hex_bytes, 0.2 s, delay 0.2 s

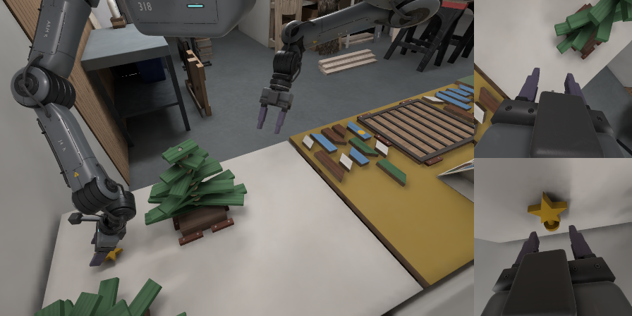R -472 642 266, -61 75 -26, 39 0 -92, 62. L 81 442 583, -28 82 -49, -87 0 49, 52. Base. Camera 696, -4 70 71, 100 6 0

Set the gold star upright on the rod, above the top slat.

8837F288A8037ED800568800800800800800800720800800800
